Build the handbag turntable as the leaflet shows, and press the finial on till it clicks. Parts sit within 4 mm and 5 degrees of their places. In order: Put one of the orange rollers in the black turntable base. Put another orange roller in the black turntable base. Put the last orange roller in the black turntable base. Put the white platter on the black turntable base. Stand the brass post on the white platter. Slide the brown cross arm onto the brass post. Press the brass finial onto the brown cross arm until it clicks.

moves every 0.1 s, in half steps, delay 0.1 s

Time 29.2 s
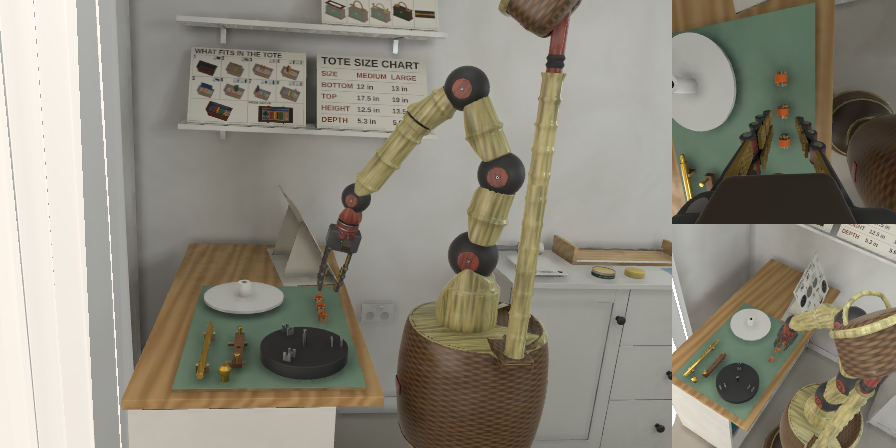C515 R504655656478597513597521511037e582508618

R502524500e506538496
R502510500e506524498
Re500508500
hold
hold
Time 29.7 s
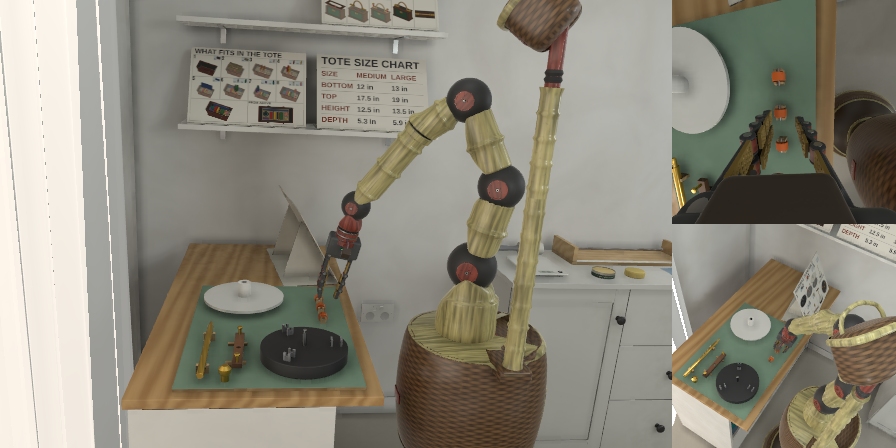C515 R504659655477597513597521511037e584515617

hold
hold
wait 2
R494508504
R488518505500502498500
R486526505
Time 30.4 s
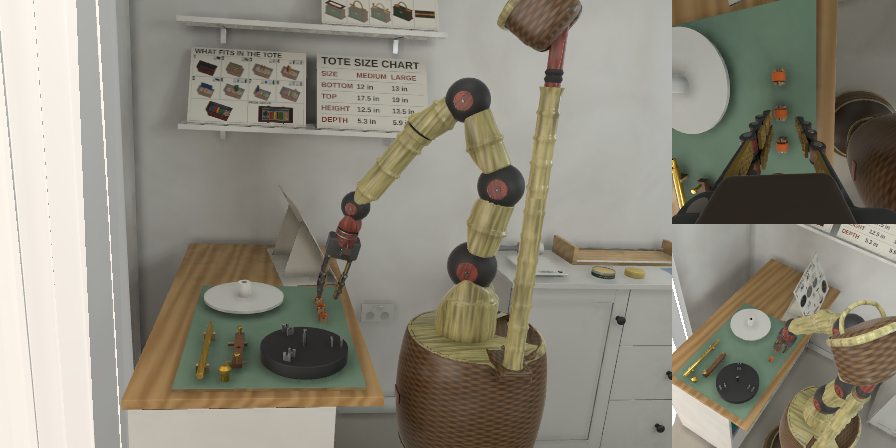C515 R503660656477597513597521511037e583515618

R488528505
R492530506
R496528504
R498520502
R500510502
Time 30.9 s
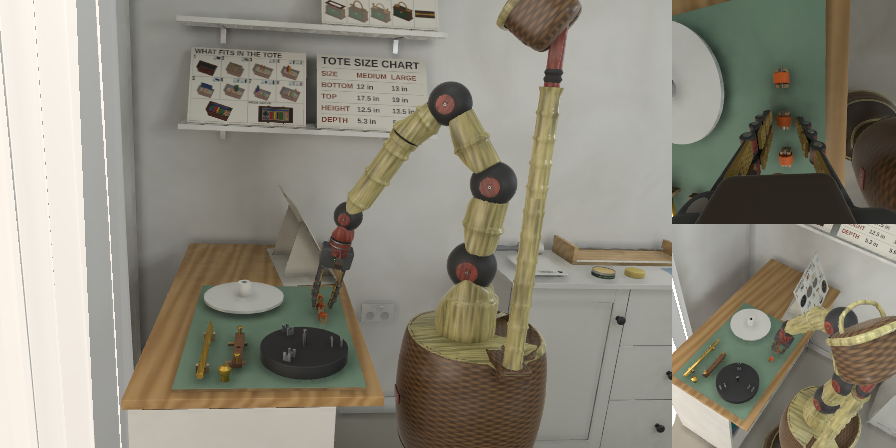C515 R500669657479597513597520510037e572519622

R500502502
hold
hold
R502498498500500500478
hold
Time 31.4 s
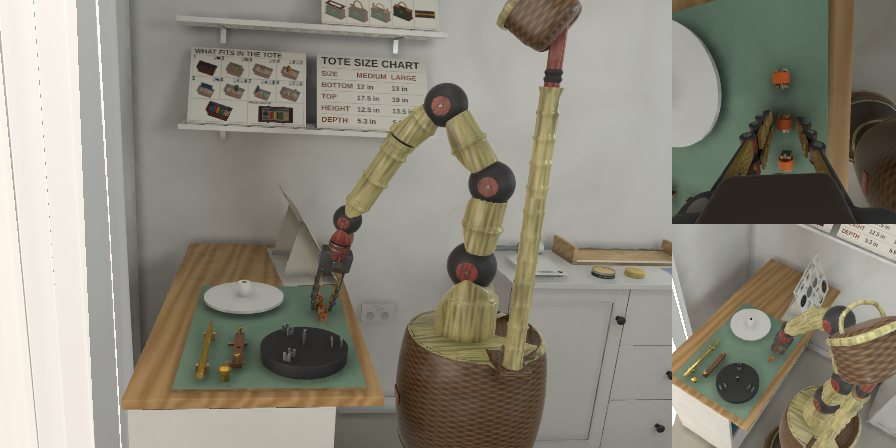C515 R499670657479597513597520510037e572519623

hold
hold
hold
hold
hold
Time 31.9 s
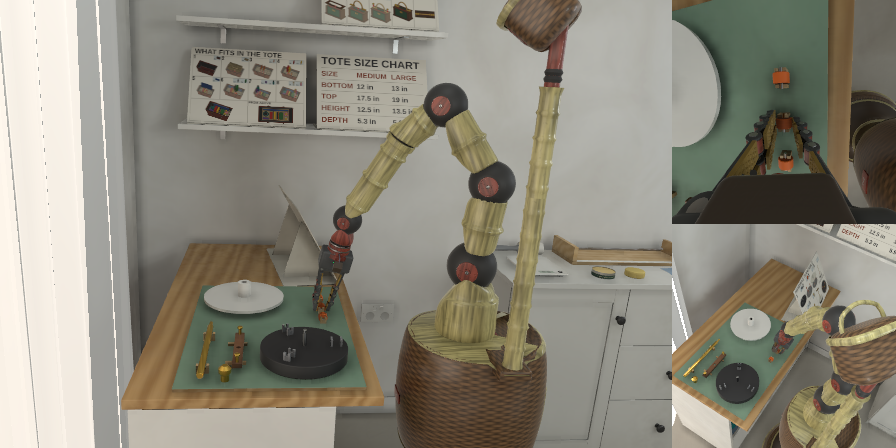C515 R500670657479597513597520510026e572519623

hold
hold
hold
R502484500
R502468500
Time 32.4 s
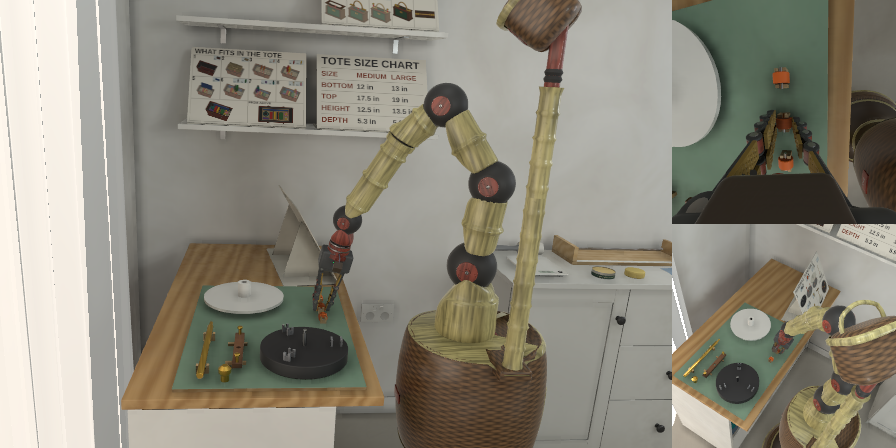C515 R500670657479597513597520510025e572519623

R502446498
R500432496
R497430486500496500500
R491438473498492500500
R486454459498488500500
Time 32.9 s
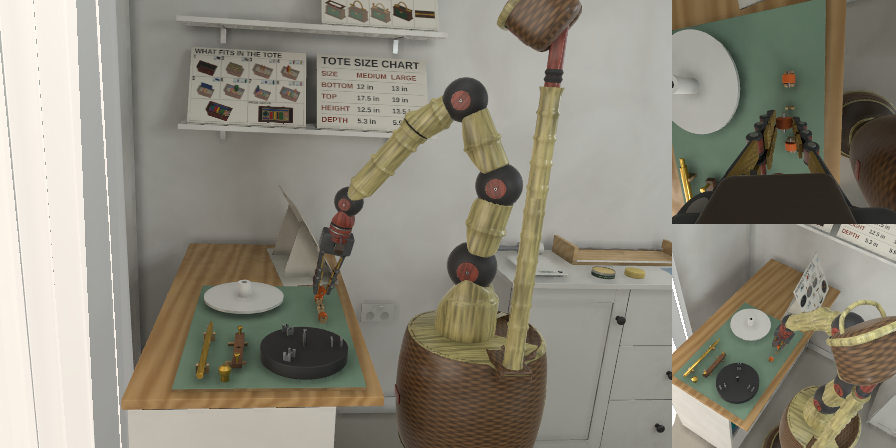C515 R499655655478597513597520512025e582515618

R481470443498486500500
R474484422500480502500
R469492404498474502500
R466496392498470502500
R462498386496470504500
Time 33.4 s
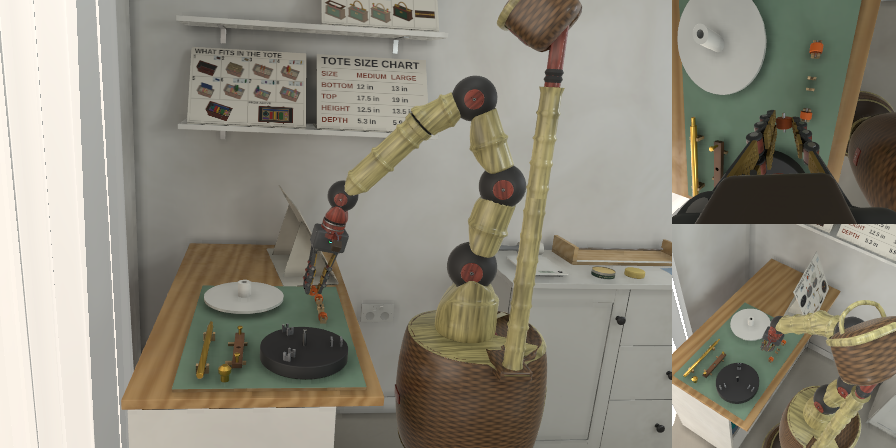C515 R492649635476597509593520529025e587514614

R462498386496470504500
R466498390496470504500
R469500402496472502500
R475502418496478502500
R481510443496484502500
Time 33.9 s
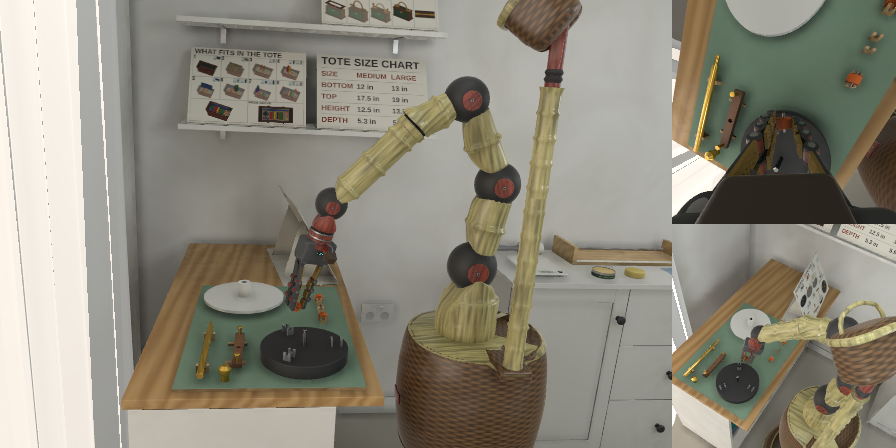C515 R482650607473596502582522552025e581514611

R490518465496490502500
R495520484
R500516496
R502510502
hold
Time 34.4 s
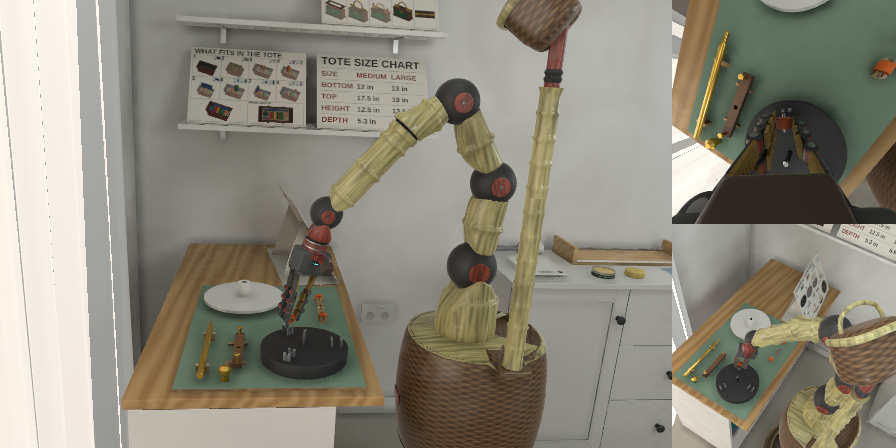C515 R480654600472596499579524557025e576516609

R502498502500498500500
hold
hold
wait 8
R500498504
R498502506
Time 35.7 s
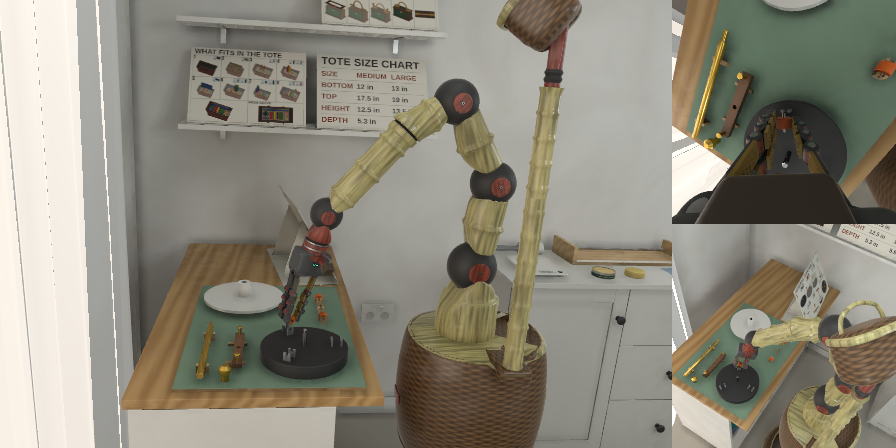C515 R480655600472596499578524557025e575516609

R496506506
R498506504
R500506502
R502508502
R502508502
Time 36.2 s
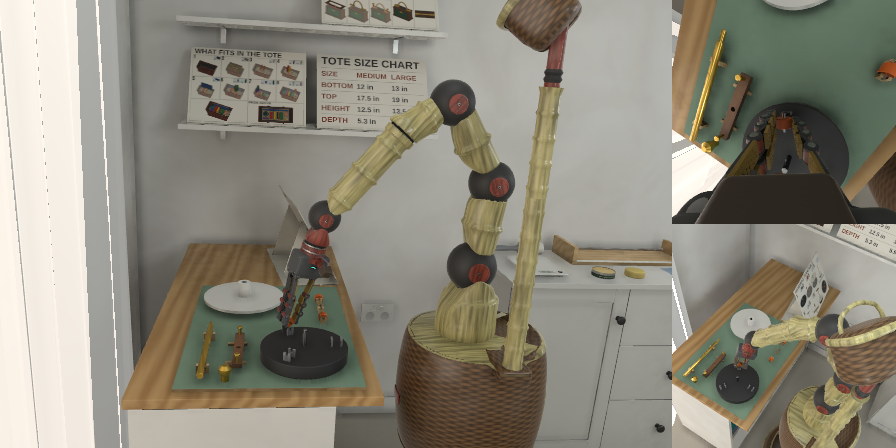C515 R479657601472596499578524557025e573516609

R502508502
R502508502
R502508502
R502508502
R502508502
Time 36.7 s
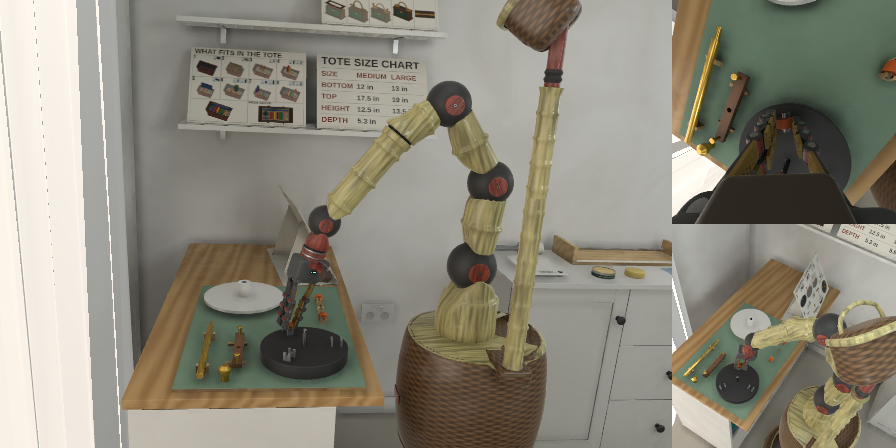C515 R479660601472596499578524557025e571517609

R502508502
hold
hold
R502498502500500500512
hold
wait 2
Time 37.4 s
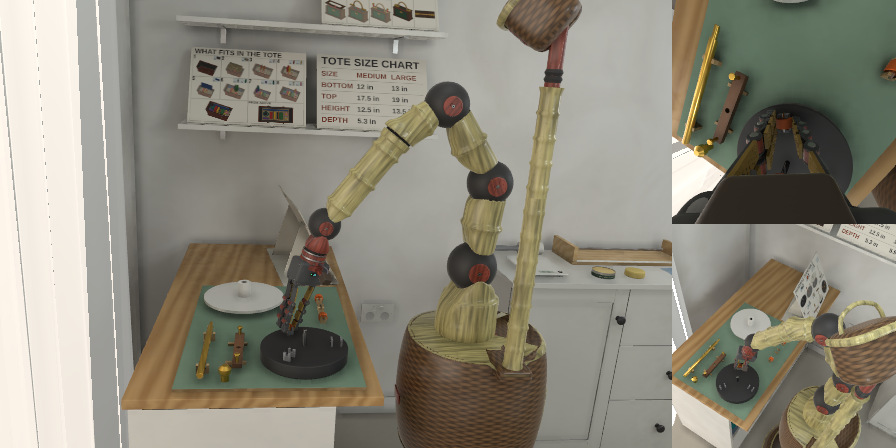C515 R479661601472596499578524558025e570518609

hold
hold
hold
hold
R506482500
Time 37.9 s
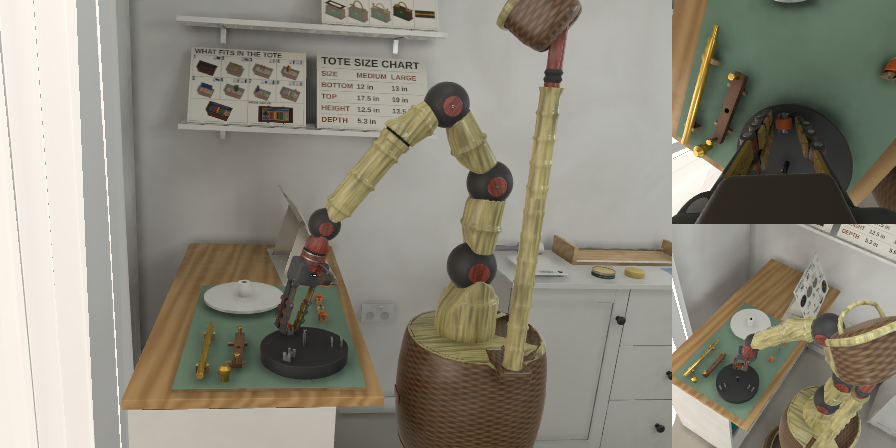C515 R479662601472596499578524558037e569518609

R512466503
R518450505500502500500
R523446511500504500500
R527452526500508500500
R532468540500514498500
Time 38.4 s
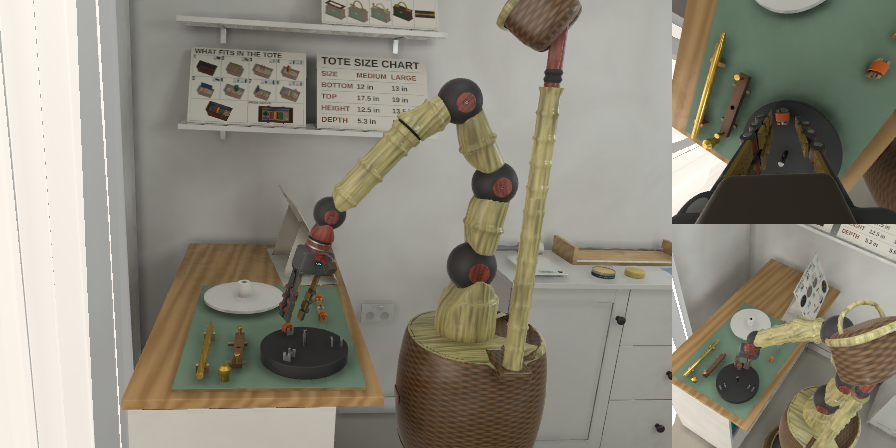C515 R482653601471596499579524556037e579515610

R537484560500524498500
R544494579500530498500
R553500593502536496500
R556500601502540496500
R551504595502538498500
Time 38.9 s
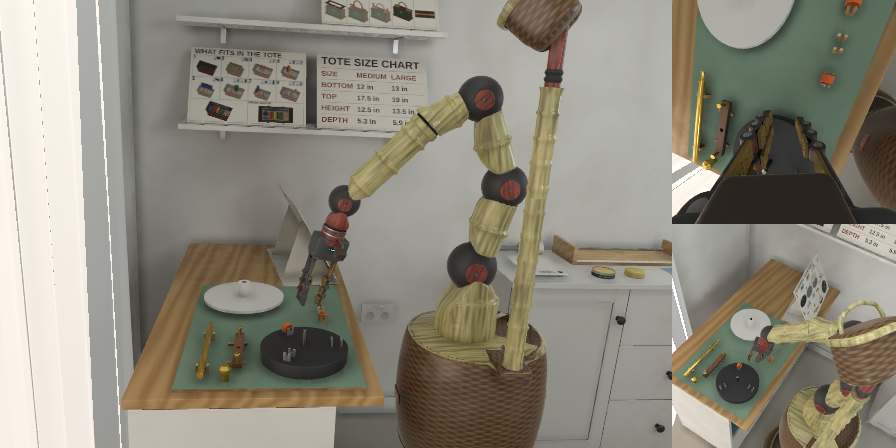C515 R495649621474596506591523534037e593513612

R546512581504532498500
R533524560504524496500
R522536541504516498500
R513546525502510498500
R509546513
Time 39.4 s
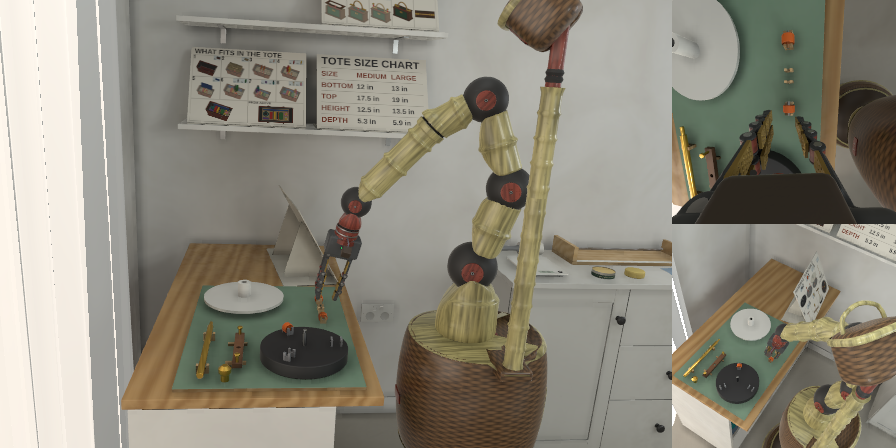C515 R503654637477597512597521513037e592514613

R504532504
R502516500
hold
hold
hold
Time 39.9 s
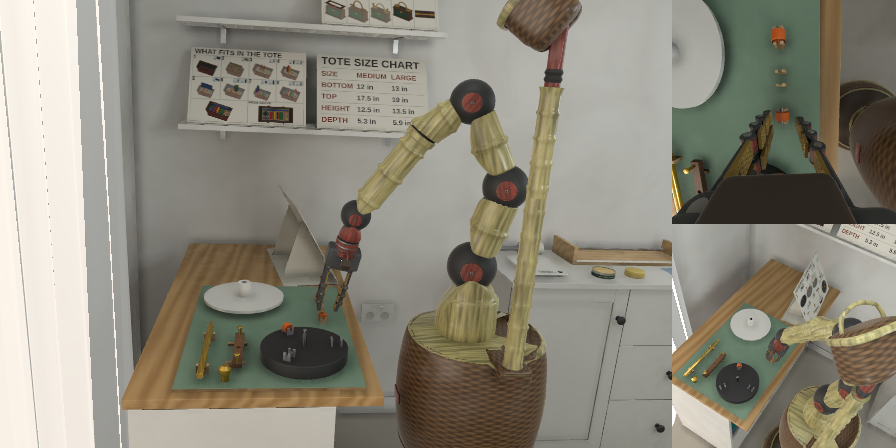C515 R504662639478597513597521511037e586516614

R502498502
hold
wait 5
R498508500500498500500
R492520502500496500500
R490528503
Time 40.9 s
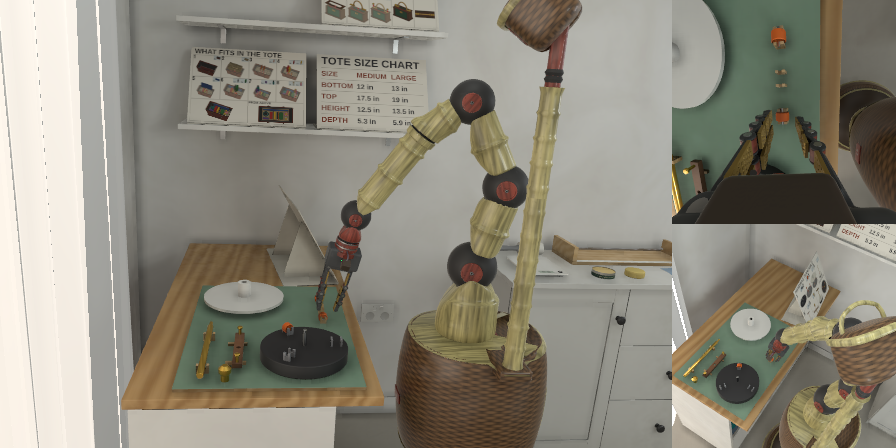C515 R503663639478597513597520512037e583516615

R492528506
R496522504
R498512502
R502504502
hold
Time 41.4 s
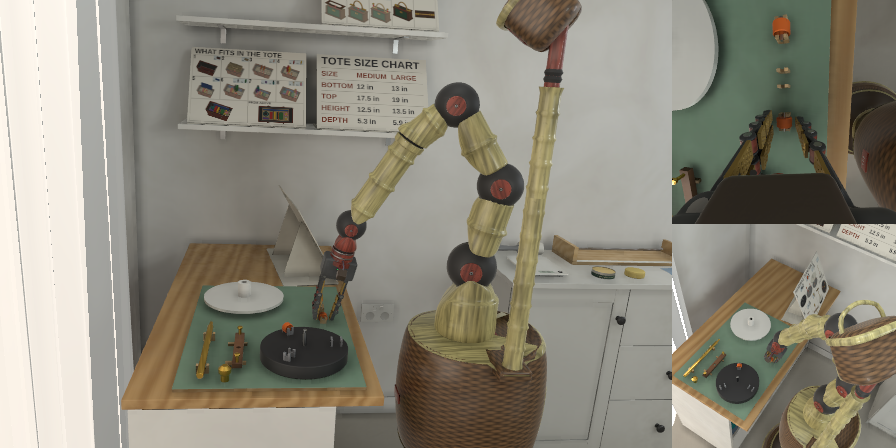C515 R501670640478597513597520513037e577518616

R502498500
R502498500502500500478
hold
hold
hold
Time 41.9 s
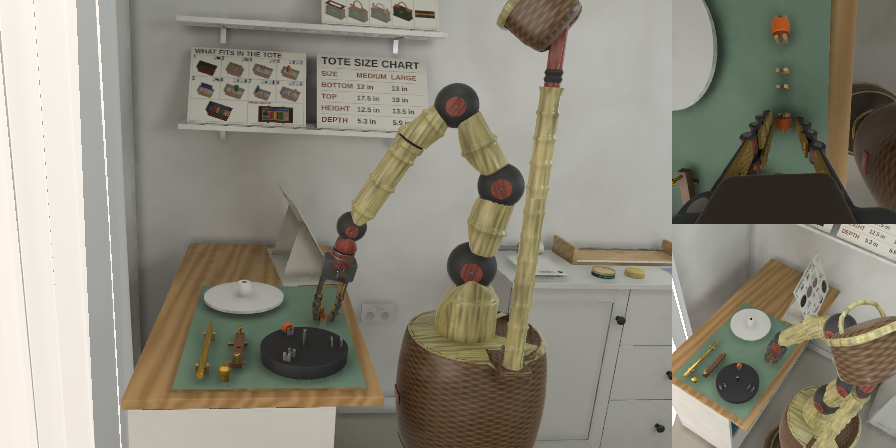C515 R501670640478597514597520513037e577518616

hold
hold
hold
hold
hold
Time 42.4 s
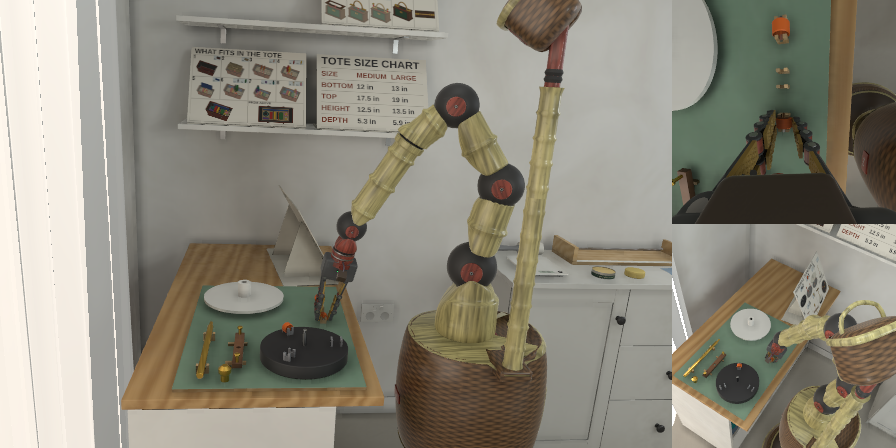C515 R501670640478597514597520513025e577518616

hold
hold
hold
R502484500
R502468500
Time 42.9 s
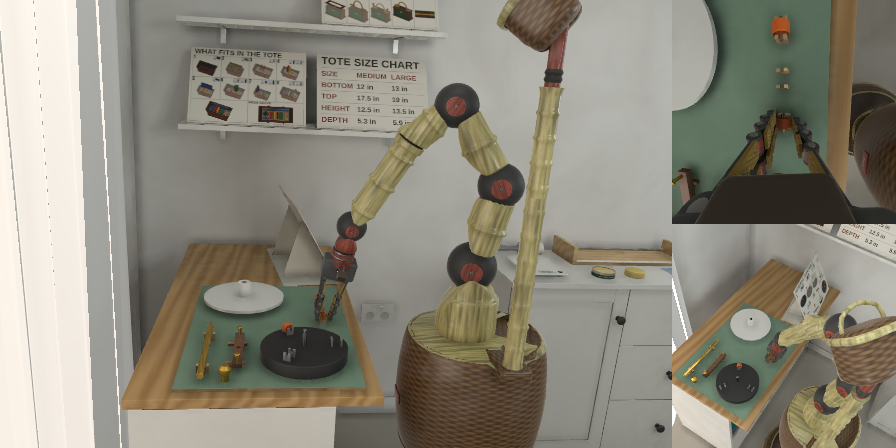C515 R501670640478597514597520513025e577518616

R502448500498498500500
R502436496498496500500
R503432488500490500500
R505438478502482498500
R508454468502472496500
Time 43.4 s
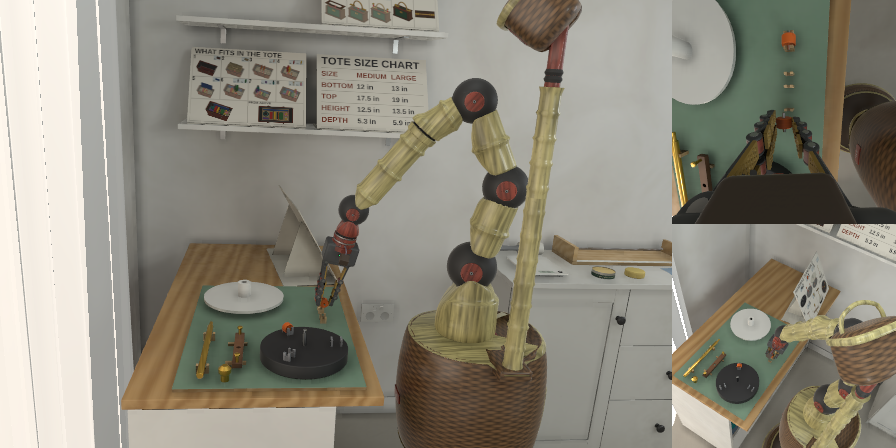C515 R502657639477596513596521517025e589515614

R508468458502464496500
R509482446504454496500
R512490437504446496500
R514496431504442494500
R514496429502440494500
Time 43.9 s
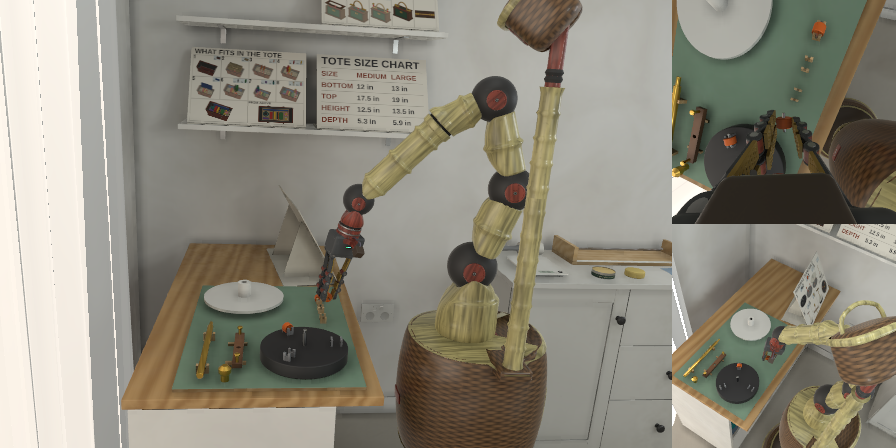C515 R504649626476597509585516551025e598513612

R514498429502440496500
R514498431502440496500
R516498431504440494500
R516498429504440494500
R514500431502440494500
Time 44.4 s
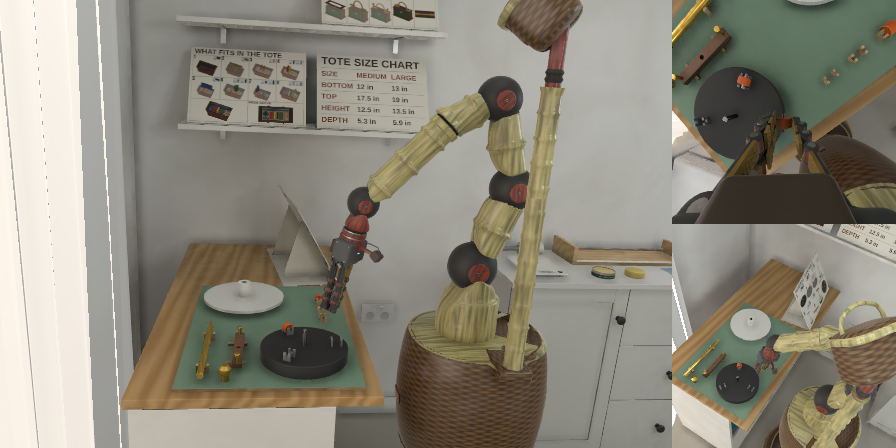C515 R507649607478598501546509589025e601513612

R514500433502442494500
R513502441502450496500
R511504453502458498500
R508510466500468498500
R505516478500478498500
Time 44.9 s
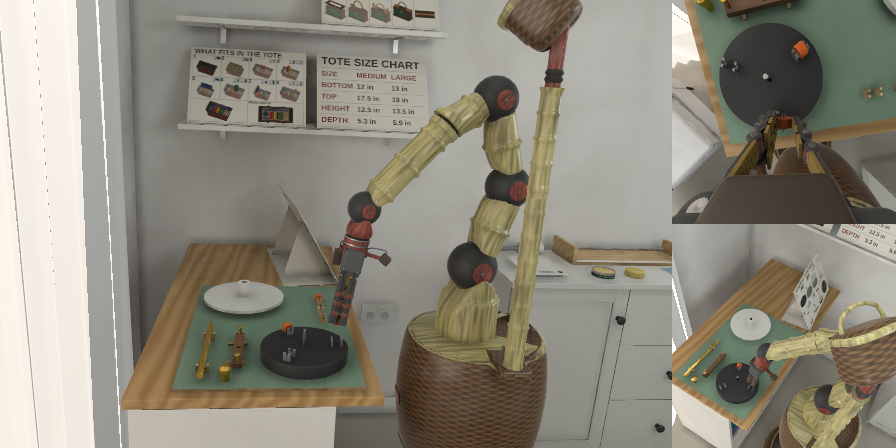C515 R510650590483598497499503600025e599513612

R503518488500488498500
R502516496
hold
R504500504
hold
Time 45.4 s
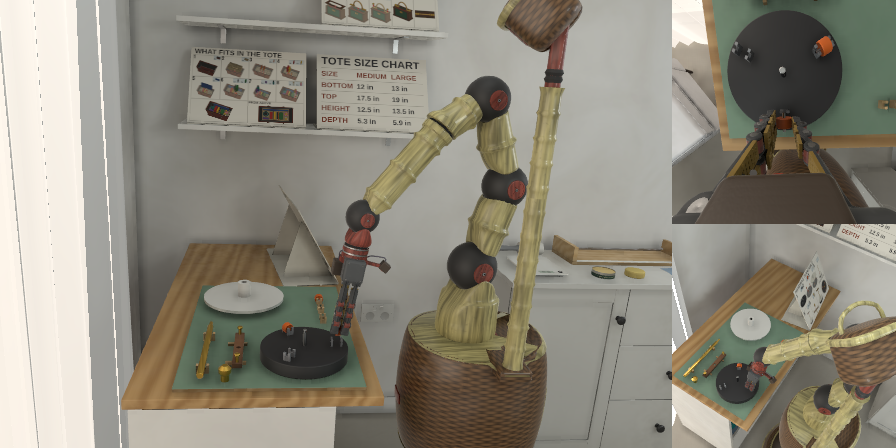C515 R511654586485599495489503599025e594513611

hold
hold
hold
hold
R500500502
R498504502498500502500
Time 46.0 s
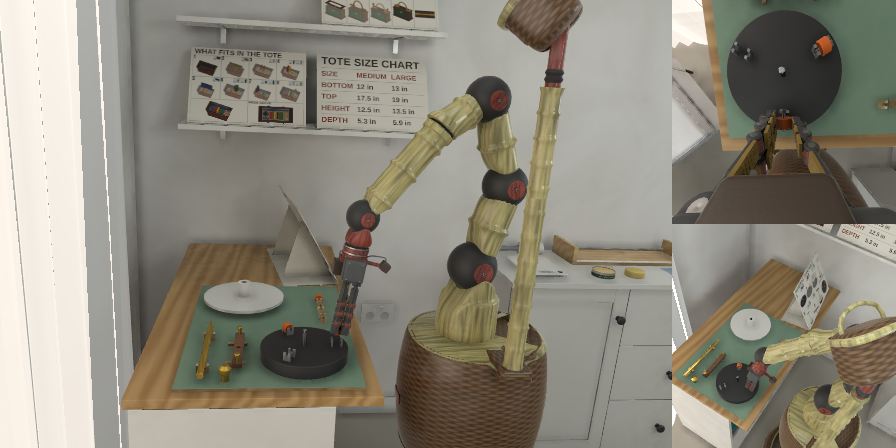C515 R511654587485599495489503599025e594513611

R496506502
R500508502500500502500
R502508502
R502508502
R502508502
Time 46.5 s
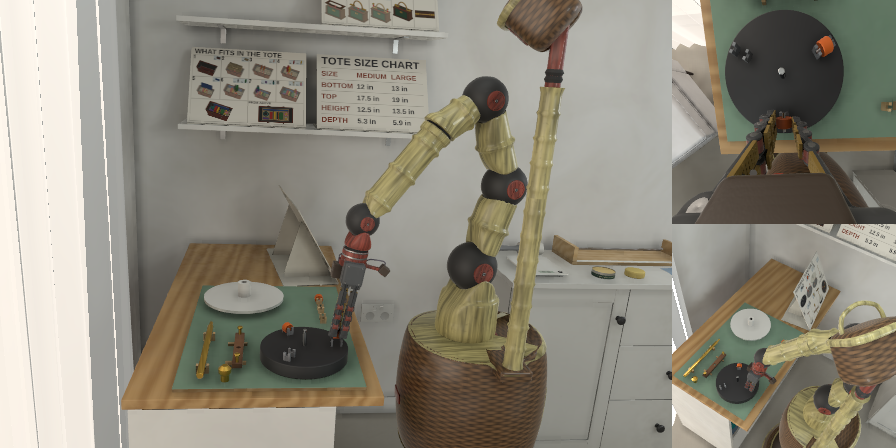C515 R510657586484599495489503599025e592514610

R502508502
R502508502
R502508502
R502508502
R502508502
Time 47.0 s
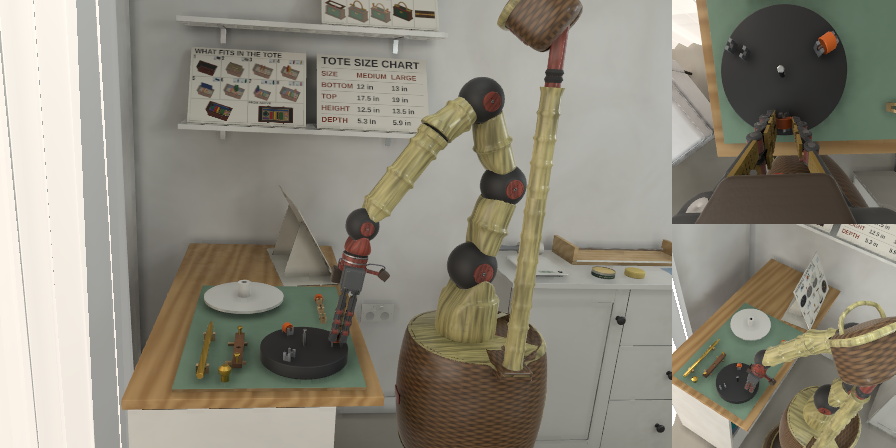C515 R510660587484599495489503599025e589514610

R502508502
hold
hold
R502500502500500500512
R502498502
hold
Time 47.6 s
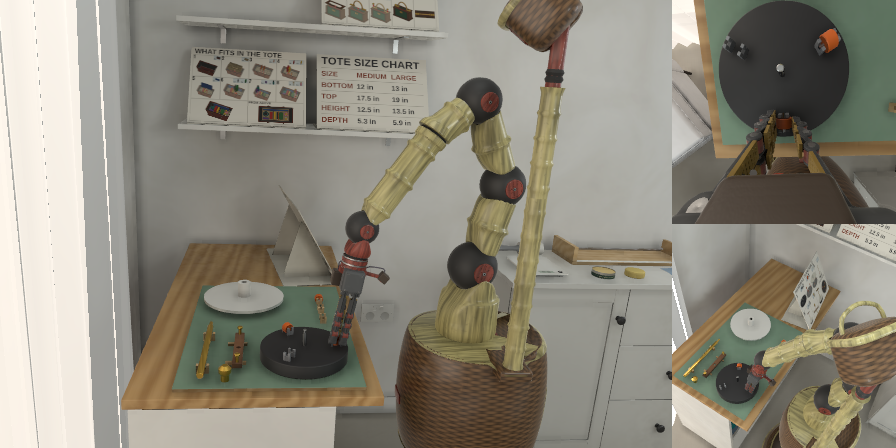C515 R510661587484599495489503599025e588515609

hold
hold
R502496502
hold
hold
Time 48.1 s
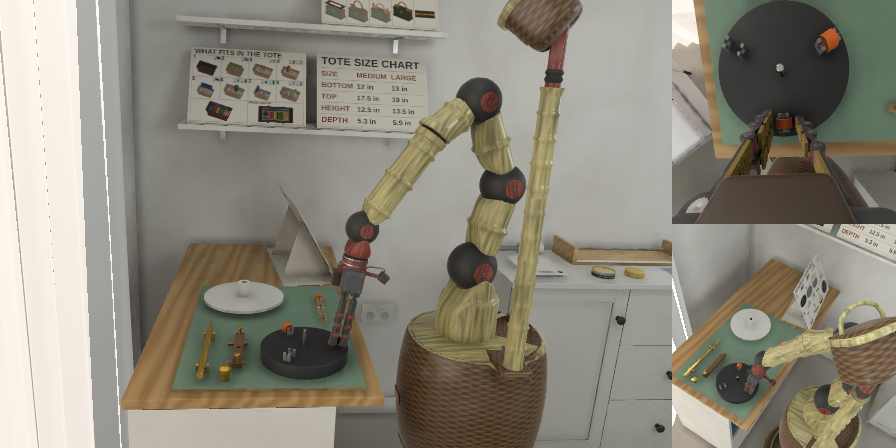C515 R510661587484599495489503599037e588515609

hold
R504484502
R506468504
R510452507500502500500
R509444513500504500500
R505450524498510502500
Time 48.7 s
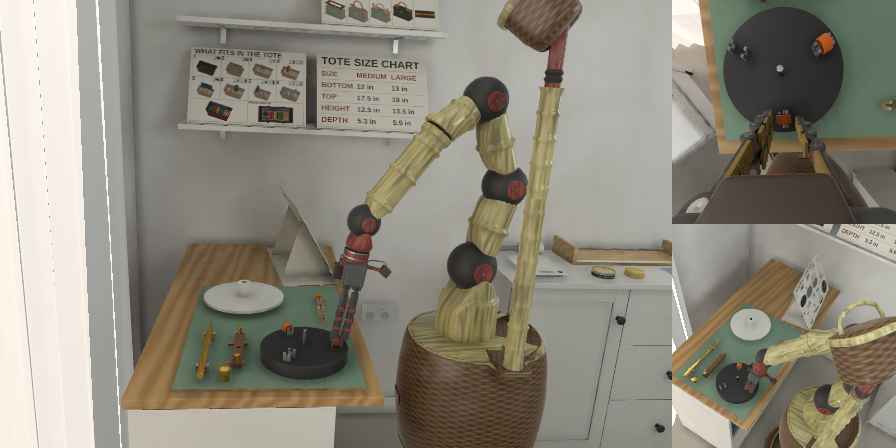C515 R511655587484599495489503599037e594514611

R500464538498518502500
R495480558498530502500
R490492574498538504500
R489498590498548504500
R486498603498556506500
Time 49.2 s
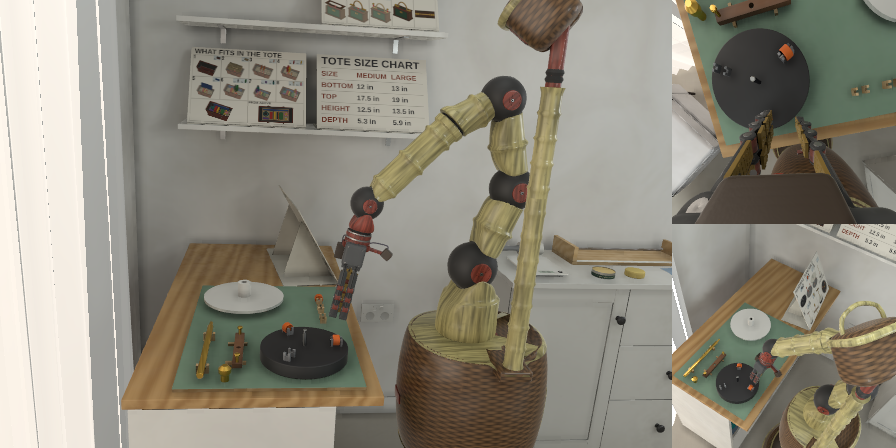C515 R510648599480598496510506599037e604513613

R484498613498558506500
R484500615498560506500
R484500615500562506500
R486500615500562506500
R486500615500560506500
